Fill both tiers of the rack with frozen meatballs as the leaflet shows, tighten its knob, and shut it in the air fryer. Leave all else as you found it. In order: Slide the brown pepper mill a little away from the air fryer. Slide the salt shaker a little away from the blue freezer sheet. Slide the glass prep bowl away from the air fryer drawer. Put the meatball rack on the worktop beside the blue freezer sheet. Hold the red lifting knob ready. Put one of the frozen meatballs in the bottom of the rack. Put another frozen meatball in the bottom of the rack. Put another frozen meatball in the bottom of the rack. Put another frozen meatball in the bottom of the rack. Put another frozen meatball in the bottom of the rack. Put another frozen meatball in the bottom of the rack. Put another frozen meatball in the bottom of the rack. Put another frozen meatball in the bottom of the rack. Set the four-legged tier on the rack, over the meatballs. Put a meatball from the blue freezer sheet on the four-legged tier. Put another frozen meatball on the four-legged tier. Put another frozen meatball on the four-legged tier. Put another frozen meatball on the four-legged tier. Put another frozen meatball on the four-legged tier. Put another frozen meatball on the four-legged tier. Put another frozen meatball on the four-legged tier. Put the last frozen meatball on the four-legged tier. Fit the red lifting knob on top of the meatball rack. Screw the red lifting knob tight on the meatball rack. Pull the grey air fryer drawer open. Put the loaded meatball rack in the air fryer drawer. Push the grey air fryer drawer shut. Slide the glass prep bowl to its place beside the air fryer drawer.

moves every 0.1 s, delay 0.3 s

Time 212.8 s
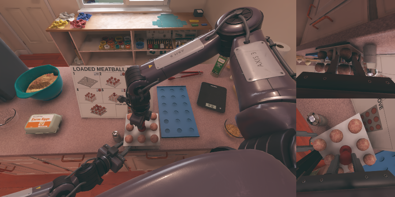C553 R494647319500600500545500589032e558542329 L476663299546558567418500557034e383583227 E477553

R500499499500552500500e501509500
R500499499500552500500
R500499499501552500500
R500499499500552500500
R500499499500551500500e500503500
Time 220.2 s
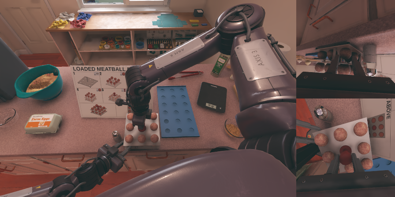C553 R495647319500600500525500597032e558541329 L477663299546558567418500557034e383583228 E477553

R500499499500551500500
R500499499500552500500
R500499499500552500500e500508500
R500499499500552500500
R500499499500551500500
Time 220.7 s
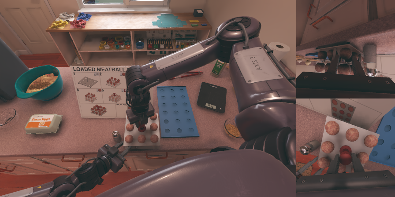C553 R494648319500600500595500532032e560547329 L476663299546558567418500557034e384583228 E477553

R500499499500552500500e501505500 Le500500500
R500499499500552500500e498496500
R500499499500552500500
R500499499500552500500e501505501
R500499499500552500500e498498500 Le499500501
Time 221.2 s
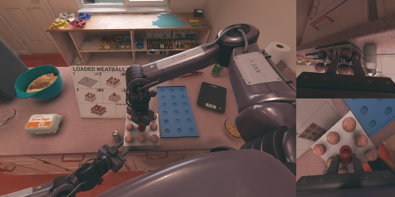C553 R494648319500600500578500438032e562552329 L476663299546558567418500557034e383583228 E477553

R500499499500551500500e498496500
R500499499500551500500
R500499499500552500500e500502500 Le500499501
R500499499500552500500e498497500 Le500499500
R500498499500548500514
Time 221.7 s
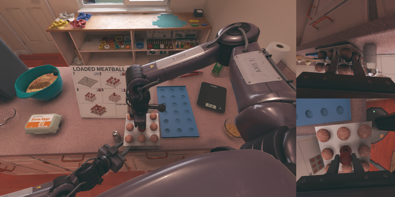C553 R495648319500600500492500400032e561551330 L476663299546558567418500557034e383583228 E477553

R500498499500530500500
hold
hold
R500498499500500500500
hold
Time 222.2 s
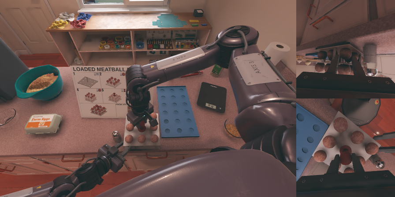C553 R494648318500600500425500434032e562552329 L476663299546558567418500557034e383583228 E477553

hold
R501501499
R501502499500496500500
R501501499500478500500e496496500
R501500499500459500500
R501499499500450500500e495491500
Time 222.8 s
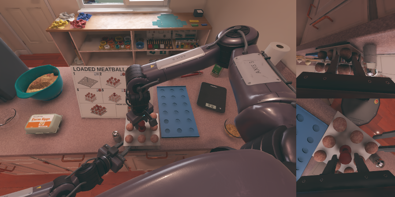C553 R494648319500600500425500434046e562553330 L477663299546558567418500557034e384583228 E477553

R501499499500448500500
R501500499500448500500e494490500
R501500499500449500500
R500499499500448500500
R501499499500448500500e493489499
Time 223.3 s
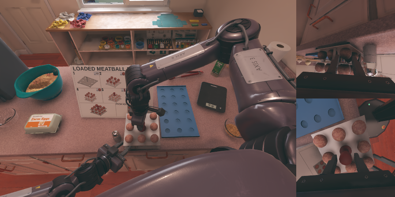C553 R495648319500600500488500401046e560548330 L476662299546558567418500557034e383583228 E477553

R501499499500448501500
R501499499500449501500
R501499499500449500500e493488499
R501500499500448500500
R500499499500448500500
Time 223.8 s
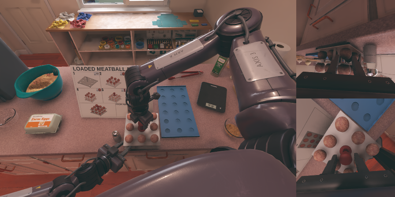C553 R495648319500600500577500436046e558542329 L477663299547558567418500557034e383583228 E477553

R500499499500448500500e492488498
R501499499500448500500
R501499499500449500500
R501500499500449501500e500499500
R501500500500448501500
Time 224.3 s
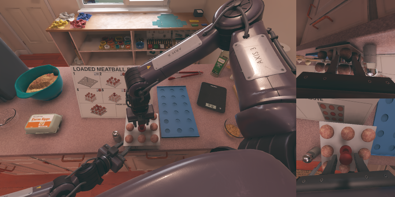C553 R494648319500600500596500529046e554536328 L477663299547558567418500557034e384583228 E477553

R501499500500448500500e499501500
R500499499501448500500
R500500499500449500500e501503501
R500499499500449500500
R501499499500448500500e502503501
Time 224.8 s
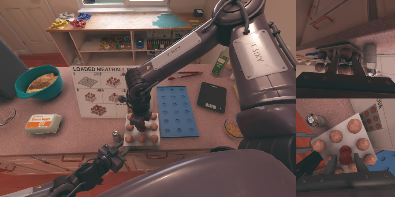C553 R494648319500600500528500596046e553534328 L476663299546558567418500557034e383583228 E477553

R501499499500448500500
R501500499500449500500e499499500
R501499499500448500500e501503501
R501500499500448500500
R501500499500452500500
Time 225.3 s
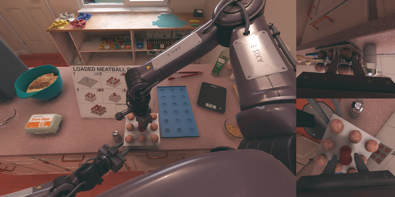C553 R494648319500600500436500576046e553534328 L476663299546558567418500557034e384583228 E477553

R501499499500470500500
hold
hold
R501499499500500500460
R500499499500500500460
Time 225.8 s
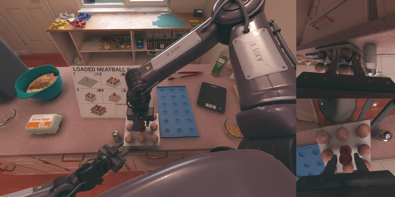C553 R495649319500600500400500502046e552533327 L477663299547558567418500557034e384584228 E477553

R500500499500500500460
R501500499
R500500499500500500467
hold
hold
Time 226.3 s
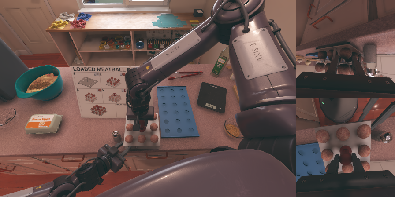C553 R495648319500600500400500501032e552532327 L476663299546558567418500557034e384584228 E477553

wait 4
R500500499500522501500
R500500499500545501500
R500500499500552500500
R500499499500552500500
R500499499500552500500e506511502
